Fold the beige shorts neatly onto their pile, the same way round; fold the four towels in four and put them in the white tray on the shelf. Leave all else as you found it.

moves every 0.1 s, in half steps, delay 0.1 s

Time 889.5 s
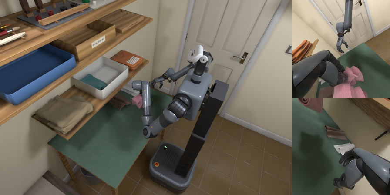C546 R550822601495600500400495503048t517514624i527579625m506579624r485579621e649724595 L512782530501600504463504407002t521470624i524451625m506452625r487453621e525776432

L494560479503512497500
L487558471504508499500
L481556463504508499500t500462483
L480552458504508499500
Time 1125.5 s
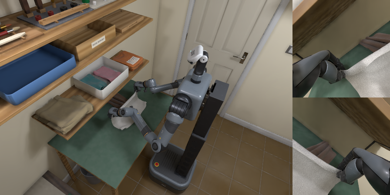C546 R496812572478597513416475547000t516534623i524549625m506549626r487548621e615773573 L450812492478597513584525452000t517459623i524442626m506444626r487452621e541778408

hold
hold
hold
hold
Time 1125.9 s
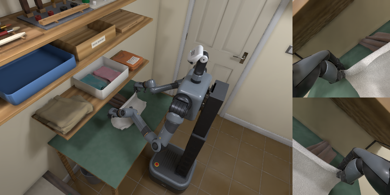C546 R495813573478597513416474547000t516534623i524549625m506549626r487548621e615773573 L450813492478597513584526453000t517459623i524442626m506444626r487452621e541778408

R511506495497500497500 L510502493497500497500
R524510488496500493500 L522508485495500494500e505496482
R530512485496500493500 L529510481495500494500e508494479
R527514485496500493500 L529512484495500491500
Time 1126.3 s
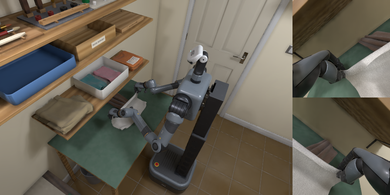C546 R498814571480597511415477548000t516534623i524549625m506549626r487548621e617773573 L452814491480597511585523452000t517459623i524442626m506444626r487452621e541778407

R527516485495500491500 L527514485495500491500
R526516487495500491500 L525516485496500493500
R526516487497500491500 L525518485496500493500
R525516485497500491500 L525516485496500493500
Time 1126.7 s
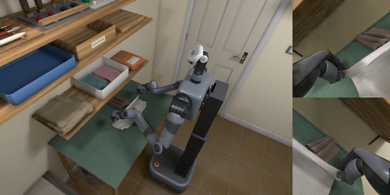C546 R504818568486599507414484549000t516534623i524549625m506549626r487548621e620773573 L458817488485599508586517452000t516459623i524442626m506444625r487452621e544777403

R516510491 L516510491
hold
hold
hold
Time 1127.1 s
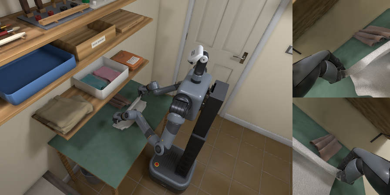C546 R507820566489599506414487549000t516534623i524549625m506549626r487548621e622774572 L462820486488599506586513451000t516459623i524442626m506444625r487452621e546777402

hold
hold
hold
hold
